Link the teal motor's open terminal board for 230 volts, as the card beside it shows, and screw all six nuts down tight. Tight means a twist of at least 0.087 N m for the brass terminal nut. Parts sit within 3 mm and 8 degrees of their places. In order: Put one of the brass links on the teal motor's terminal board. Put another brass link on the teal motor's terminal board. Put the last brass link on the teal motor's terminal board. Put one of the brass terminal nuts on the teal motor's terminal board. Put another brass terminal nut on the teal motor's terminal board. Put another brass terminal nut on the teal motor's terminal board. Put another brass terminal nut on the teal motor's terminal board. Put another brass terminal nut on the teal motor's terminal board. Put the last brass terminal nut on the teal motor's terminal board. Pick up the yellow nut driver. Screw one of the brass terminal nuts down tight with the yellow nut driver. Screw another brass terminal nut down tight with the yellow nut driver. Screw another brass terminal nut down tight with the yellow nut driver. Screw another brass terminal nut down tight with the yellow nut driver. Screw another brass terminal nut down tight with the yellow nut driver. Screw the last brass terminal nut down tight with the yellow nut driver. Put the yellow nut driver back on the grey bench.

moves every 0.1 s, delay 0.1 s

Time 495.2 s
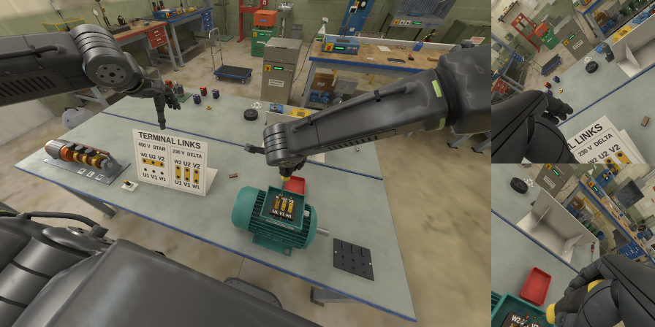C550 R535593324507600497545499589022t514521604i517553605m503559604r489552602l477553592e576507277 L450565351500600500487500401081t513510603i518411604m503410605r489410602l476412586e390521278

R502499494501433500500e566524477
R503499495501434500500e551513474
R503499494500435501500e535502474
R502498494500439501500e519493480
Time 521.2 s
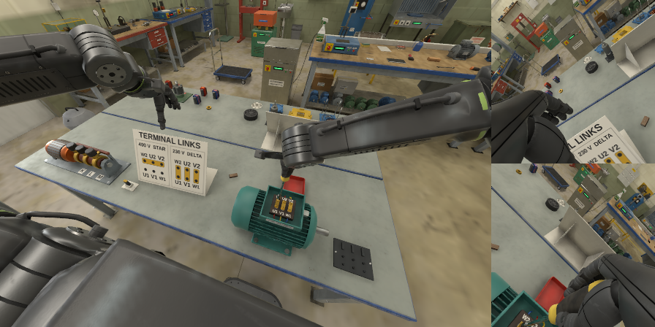C550 R534594323501600495519504598020t513522604i518551605m504559604r490551601l477553592e587510274 L450565351500600500487500401081t513510603i518411604m503410605r489410602l476412586e390521278

R501498493500436500500e534505479
R502498494500441501500e523502484
R502497496501444501500e527518489
R503497497501446502500e530538495
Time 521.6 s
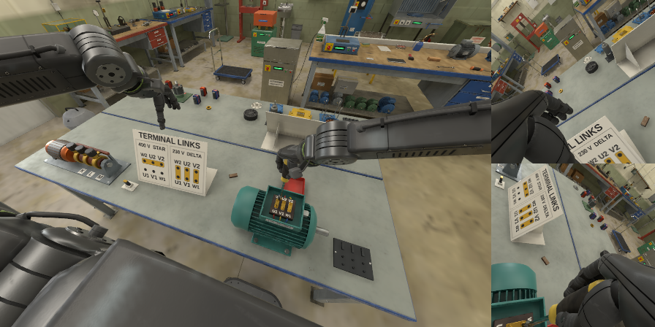C550 R534594321504600496447506585020t513522604i518551605m504559604r490551601l477553592e600513267 L450565351500600500487500401081t513510603i518411604m503410605r489410602l476412586e390522278

R504498498501446502500
R506498498500442502500
R506498497499437501500
R505498497499433501500e491546521
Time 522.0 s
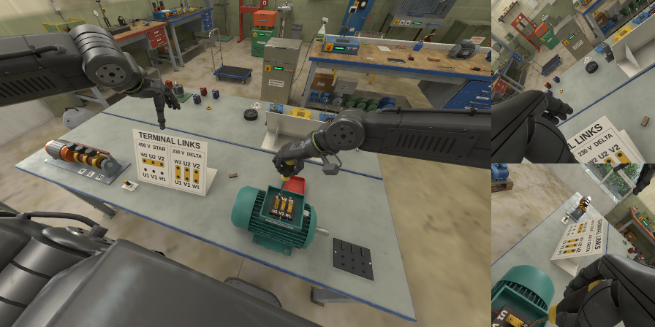C550 R535593321506600500406505535020t513522604i518551605m504559604r490551601l477553592e608527267 L450565351500600500487500401081t513510603i518411604m503410605r489410602l476412586e390521278

R503498497499435502500e479533526
R502498498499453502500
hold
R501499498500491501500
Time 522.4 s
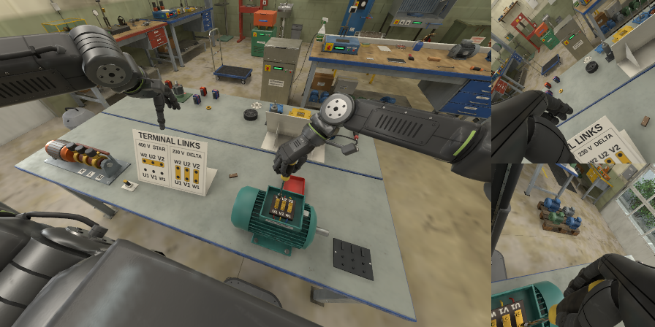C550 R537593321503600502405504469020t513522604i518551605m504559604r490551601l477553592e605540273 L450565351500600500487500401081t513510603i518411604m503410605r489410602l476412586e390522277

hold
hold
R501499498
R500500498
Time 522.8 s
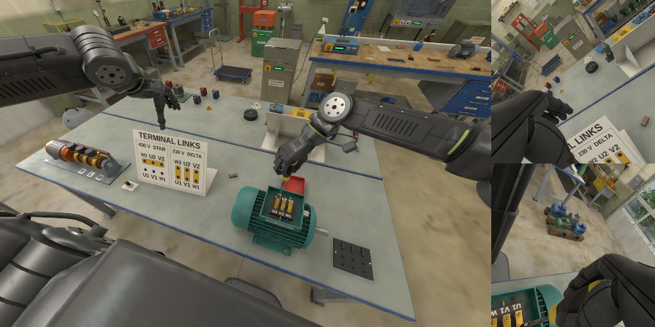C550 R537593321503600502406503465020t513522604i518551605m504559604r490551601l477553592e604541274 L450565351500600500487500401081t513510603i518411604m503410605r489410602l476412586e390522278

R500506498
R501513498499500500500
R502514498
R501511498499504500500
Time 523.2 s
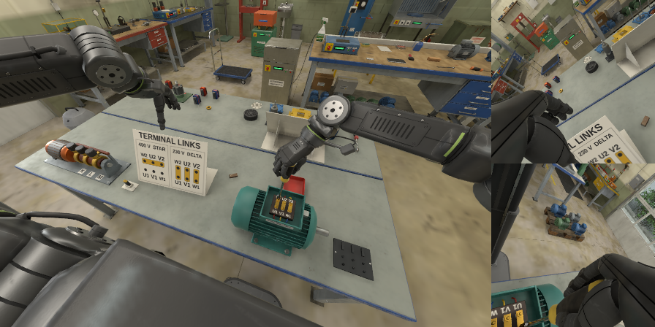C550 R537596321503600502406503465020t513522604i518551605m504559604r490551601l477553592e604542274 L450565351500600500487500401081t513510603i518411604m503410605r489410602l476412586e390522278

R499505498500523500500e510495491
R497502498500544500500e518482482
R497501498501560500500
R497501499501565500500t501524491m500490496r500498500
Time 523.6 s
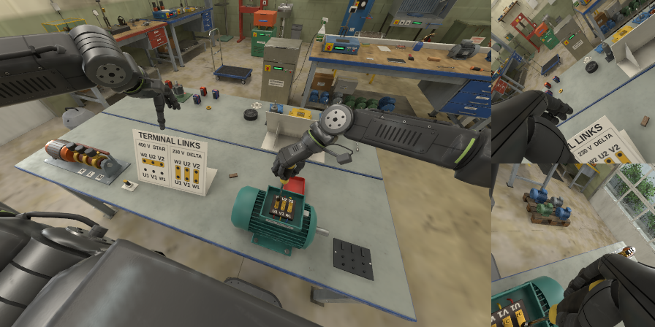C550 R536597321504600501401504486020t513522604i518551605m504559604r490551601l477553592e607541272 L450565351500600500487500401081t513510603i518411604m503410605r489410602l476412586e390521278

R497501500501562501500
R497501500500557502500e487450494
R497501500500554502500e488472500
R497501501500557501500
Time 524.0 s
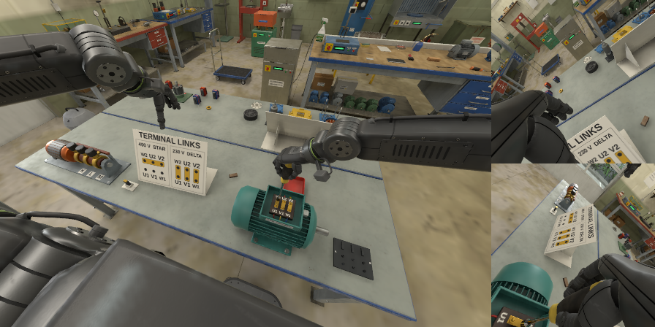C550 R535597322504600498422504562020t513522604i518551605m504558604r489551602l477553592e607525267 L450565352500600500487500401081t513510603i518411604m503410605r489410602l476412586e390521278

R498501503501562501500
R499500504502566501500
R500500505502568500500e467500526
R500500505502568500500e450485528
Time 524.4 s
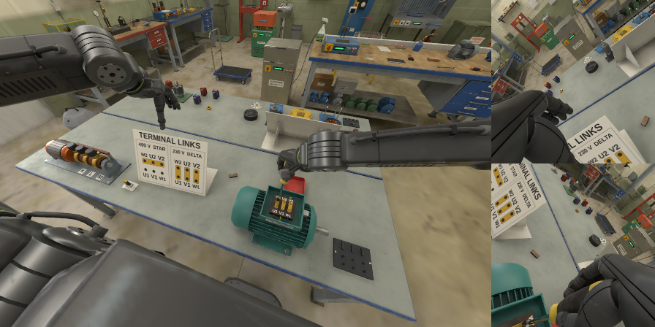C550 R534598322501600496473505596019t513522604i518551605m504558604r489551602l477553592e603523271 L450565352500600500487500401081t513510603i518411604m503410605r489410602l476412586e390521278

R500500504501568499500e438476526
R502500503501568499500e426467520
R503498502501562498500e427465511
R503492500501543498500e444468501
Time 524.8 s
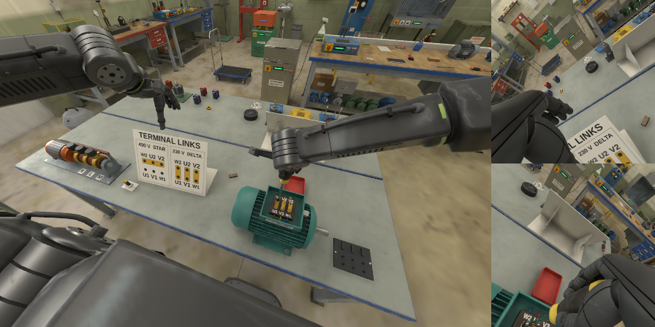C550 R534598324498600496558504581019t513522604i518551605m504558604r489551602l477553592e585516279 L450565351500600500487500401081t513510603i518411604m503410605r489410602l476412586e390521278

R502487499501515499500e473476494
R501487497501480500500e508488490
R500492495500453500500e542505489
R500496494500438500500e564523488
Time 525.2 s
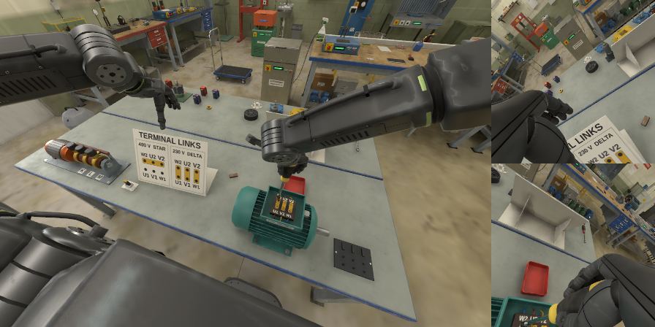C550 R535594324498600497567503574020t513522604i518551605m504559604r489551602l477553592e574507277 L451565351500600500487500401081t513510603i518411604m503410605r489410602l476412586e391521277

R500498494500433500500
R501498494501432501500
R500498494501433501500e544510476
R500498493501437501500e532504478
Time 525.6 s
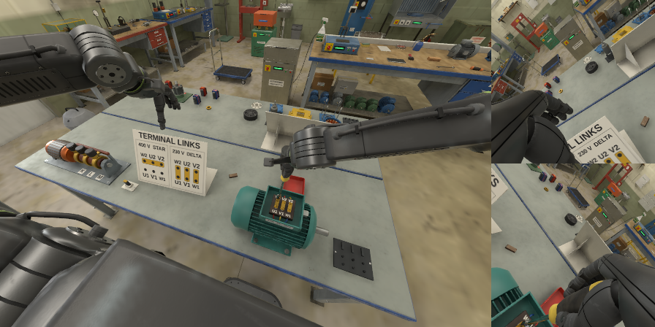C550 R534594323501600496506504600020t513522604i518551605m504559604r489551602l477553592e593514272 L450565351500600500487500401081t513510603i518411604m503410605r489410602l476412586e389521278

R501498493500441501500
R503497495501445501500
R503497498501448502500
R504497499501448502500
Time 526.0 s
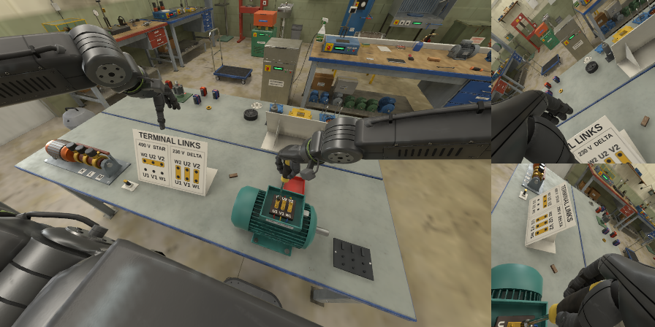C550 R535594321504600497433505574020t513522604i518551605m504559604r489551602l477553592e603515266 L450565351500600500487500401081t513510603i518411604m503410605r489410602l476412586e390522278

R505498498500443501500m500491497r501497499e519558508
R506499497500438501500e506557515
R505498497500433502500e491547522
R504498497499435502500e480536526
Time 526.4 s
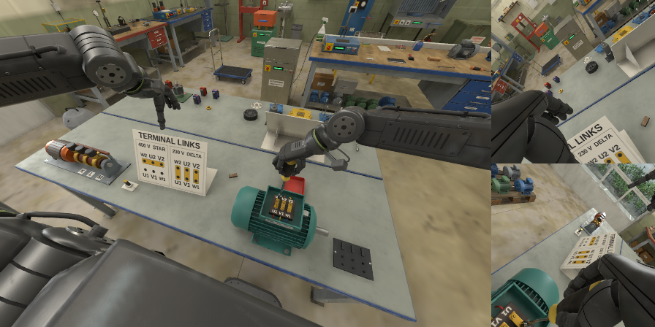C550 R536593321505600500401505516020t513522604i518551605m504559604r489551602l477553592e609531268 L450565351500600500487500401081t513510603i518411604m503410605r489410602l476412586e389521278

R502498497499453502500e480520521
hold
hold
R501499498500498500500
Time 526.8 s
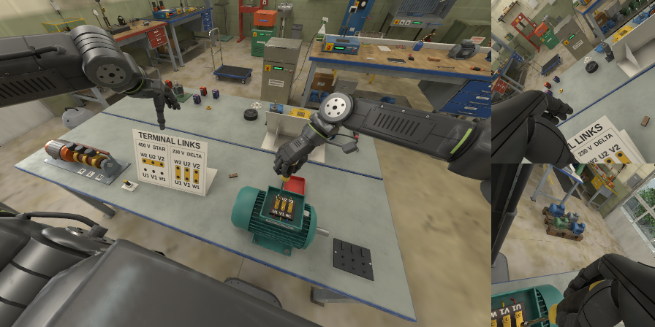C550 R537593321502600501406503467020t513522604i518551605m504559604r489551602l477553592e604540274 L450565351500600500487500401081t513510603i518411604m503410605r489410602l476412586e390522277

hold
hold
R501506499501500500500
R501513499502500500500
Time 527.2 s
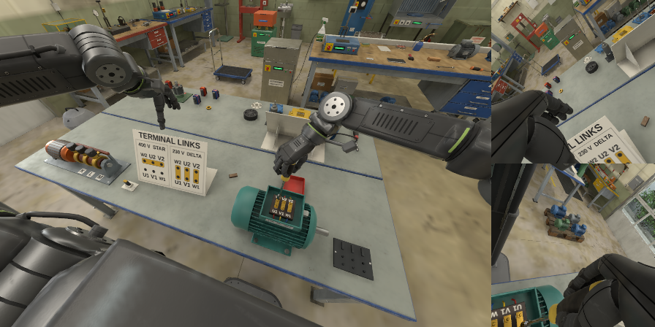C550 R537593321502600501406503465020t513522604i518551605m504559604r489551602l477553592e603540275 L450565351500600500487500401081t513510603i518411604m503410605r489410602l476412586e390521278

R501515498
R501510498501504500500
R499505498501523500500
R498502498500544500500e517483483
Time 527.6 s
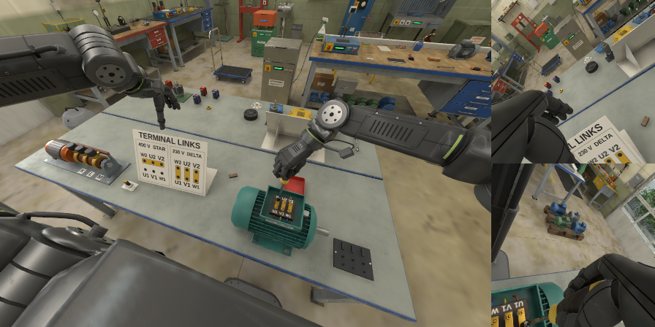C550 R537598321503600503405503467020t513522604i518551605m504559604r489551602l477553592e604542274 L450565351500600500487500401081t513510603i518411604m503410605r489410602l476412586e390521277

R496500498500560500500
R496498498501564500500
R495498498501560501500e491440489
R496498499501554502500e473430495
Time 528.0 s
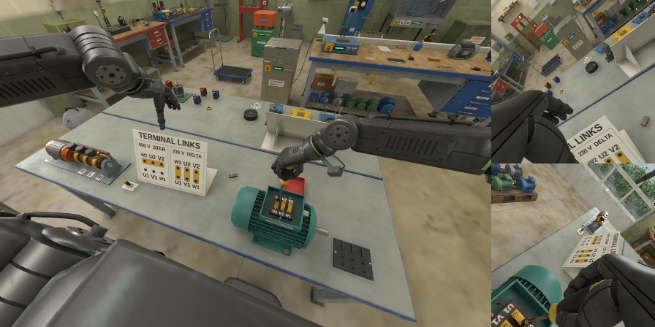C550 R536599321506600500406505533020t513522604i518551605m504559604r489551602l477553592e609534269 L450565351500600500487500401081t513510603i518411604m503410605r489410602l476412586e389522278

R497498499500550501500e472447499
R498498500500551500500e486483503
R498498502501555500500
R500498504502560500500
